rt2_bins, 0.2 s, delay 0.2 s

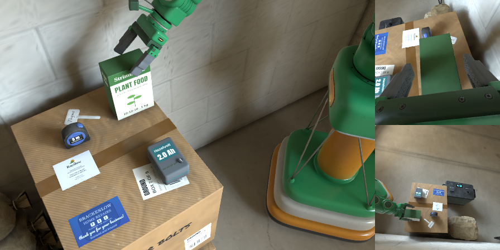R 774 274 968, 54 54 -65, 71 -71 0, 94. Camera 433 938 1608, 15 -60 -79, -97 -25 0

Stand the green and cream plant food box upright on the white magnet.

0 131 131 121 128 128 128 0
